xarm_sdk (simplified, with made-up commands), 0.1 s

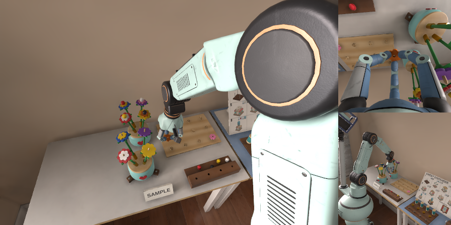R 435 81 982, 10 8 -99, 53 84 12, 20, tips 0 -17 146, 16 9 146, -16 9 146. Base. Head -16 46. Camera 50 188 1533, 67 -19 -72, -28 -96 0
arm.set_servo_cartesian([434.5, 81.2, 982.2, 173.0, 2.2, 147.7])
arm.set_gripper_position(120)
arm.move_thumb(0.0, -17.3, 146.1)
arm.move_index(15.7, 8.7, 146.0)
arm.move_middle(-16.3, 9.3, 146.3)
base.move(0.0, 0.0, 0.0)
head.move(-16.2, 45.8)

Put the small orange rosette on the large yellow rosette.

arm.set_servo_cartesian([411.4, 101.0, 1027.3, 169.8, 2.2, 145.5])
arm.set_gripper_position(31)
arm.move_thumb(0.0, -7.6, 141.9)
arm.move_index(2.7, 1.9, 139.1)
arm.move_middle(-2.7, 1.3, 139.2)
head.move(-16.1, 45.7)
